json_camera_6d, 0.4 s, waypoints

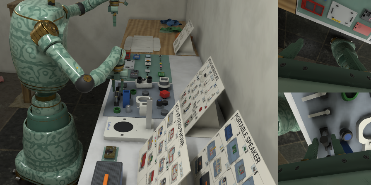R -121 -18 1742, -3 90 44, 100 5 -3, 35. L -176 -501 2198, -3 90 44, 10 44 -89, 110. Base. Camera 826, 3 -90 -44
{"right": {"position": [-0.121, -0.018, 1.742], "rotation": [0.045, -0.438, 0.898, 0.999, 0.047, -0.027], "gripper": 0.035}, "left": {"position": [-0.176, -0.501, 2.198], "rotation": [0.995, -0.015, 0.100, 0.096, 0.445, -0.890], "gripper": 0.110}, "base": [0.000, 0.000, 0.000]}

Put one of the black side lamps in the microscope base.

{"right": {"position": [-0.121, -0.016, 1.742], "rotation": [0.038, -0.439, 0.898, 0.999, 0.039, -0.024], "gripper": 0.000}, "left": {"position": [-0.176, -0.501, 2.198], "rotation": [0.995, -0.015, 0.100, 0.096, 0.445, -0.890], "gripper": 0.110}, "base": [0.000, 0.000, 0.001]}
